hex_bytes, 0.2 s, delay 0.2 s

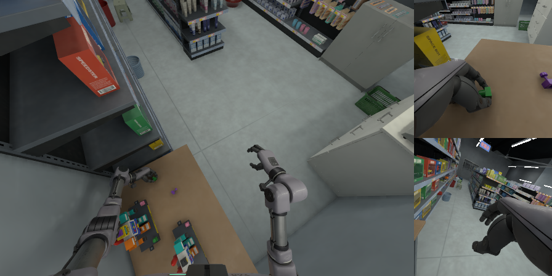R 215 649 184, -29 90 31, -7 -34 94, 50, tips 15 15 124, 23 79 125, 5 79 125, -11 40 66, -27 37 60. L -357 966 132, 42 87 -28, -39 -10 -92, 9, tips 15 -28 125, 22 -60 126, 5 -43 74, -11 -40 65, -27 -37 59. Base. Head 0 66. Camera 980, 0 91 41, 100 0 0

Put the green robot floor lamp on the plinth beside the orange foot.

8008008008008008007B08008008008008008008008008008008008008008008008C082A6A3800800800FFF7FE83D8127FF7CC80F8007FF7DD7FF7FE7E18007FF7F0800800800800800
